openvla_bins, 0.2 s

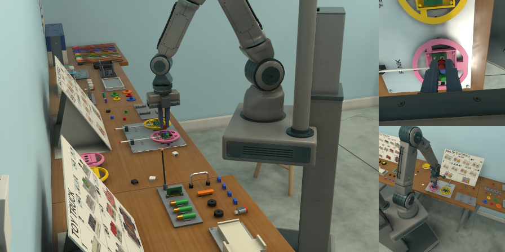R -90 -7 1686, 2 93 37, 96 -12 25, 10. Base. Camera 674, -3 -93 -37

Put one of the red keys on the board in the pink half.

128 130 129 128 128 128 15 128 128 128
